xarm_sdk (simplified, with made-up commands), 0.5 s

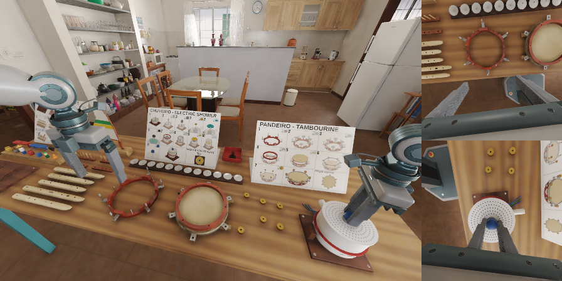R 454 -363 149, 0 0 -100, 95 -30 0, 29. L 419 397 236, 0 0 -100, 0 -100 0, 128. Base. Camera 142 13 585, 82 13 -55, 15 -99 0
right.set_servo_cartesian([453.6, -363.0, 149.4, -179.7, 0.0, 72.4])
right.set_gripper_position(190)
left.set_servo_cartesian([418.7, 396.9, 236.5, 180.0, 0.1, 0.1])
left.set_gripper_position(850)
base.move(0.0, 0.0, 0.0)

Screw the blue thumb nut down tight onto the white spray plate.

right.set_servo_cartesian([453.7, -363.5, 148.8, -180.0, -0.2, 75.9])
right.set_gripper_position(290)
left.set_servo_cartesian([418.5, 396.9, 236.5, 180.0, 0.0, 0.1])
base.move(-0.1, 0.0, 0.0)
